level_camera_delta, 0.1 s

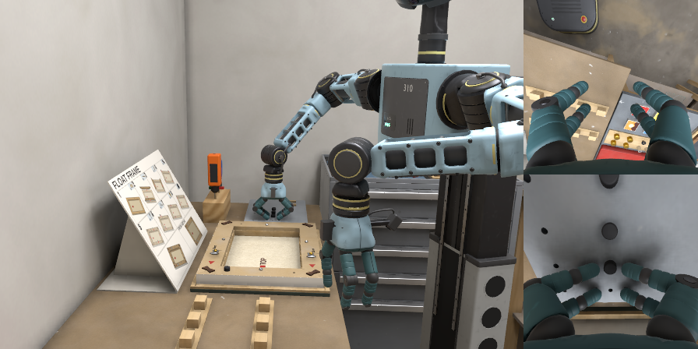R 43 510 1547, 0 100 -2, 100 0 -5, 23, tips 19 -20 109, 19 20 109, -19 20 109, -19 -20 109. L 147 367 753, 0 100 0, 24 0 -97, 59, tips 18 38 131, 19 -38 131, -19 -38 131, -19 38 131. Base. Camera 503, 0 22 98, 100 -1 0

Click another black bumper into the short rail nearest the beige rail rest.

R500500500500500500491t500505500i500495500m500495500r500505500 L500500500500500500501i500499500m500500500r500500500 B500500500
